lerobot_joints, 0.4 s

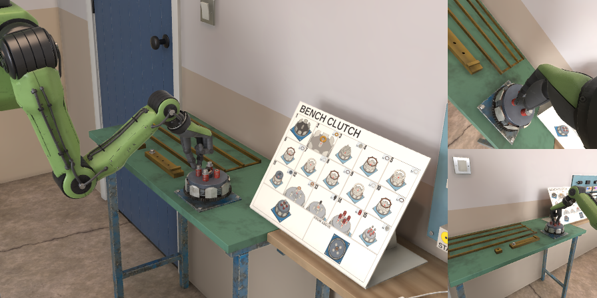R joints 9 -4 117 -88 -21, 506 -132 100, 6 -14 -99, 95 30 2, 0, tips 19 36 125, 18 54 126, 7 45 71, -10 41 63. Torso joints 714. Base. Camera -260 -1571 844, 47 79 -40, 86 -51 1
{"j1.pos": 9.3, "j2.pos": -4.5, "j3.pos": 117.5, "j4.pos": -88.2, "j5.pos": -21.1, "grip.pos": 0, "thumb_x.pos": 19.3, "thumb_y.pos": 35.9, "thumb_z.pos": 125.4, "index_x.pos": 18.4, "index_y.pos": 53.9, "index_z.pos": 125.7, "middle_x.pos": 6.5, "middle_y.pos": 45.0, "middle_z.pos": 70.5, "ring_x.pos": -9.9, "ring_y.pos": 41.3, "ring_z.pos": 62.9, "t1.pos": 713.6, "forward.pos": 0.0, "left.pos": 0.0, "turn_left.pos": 0.0}

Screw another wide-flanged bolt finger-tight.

{"j1.pos": 9.3, "j2.pos": -4.3, "j3.pos": 117.2, "j4.pos": -88.0, "j5.pos": -21.1, "grip.pos": 7, "thumb_x.pos": 8.8, "thumb_y.pos": 30.4, "thumb_z.pos": 124.0, "index_x.pos": 22.3, "index_y.pos": 59.8, "index_z.pos": 125.9, "middle_x.pos": 6.5, "middle_y.pos": 44.9, "middle_z.pos": 70.0, "ring_x.pos": -9.9, "ring_y.pos": 41.3, "ring_z.pos": 63.0, "t1.pos": 713.5, "forward.pos": 0.0, "left.pos": 0.0, "turn_left.pos": 0.0}
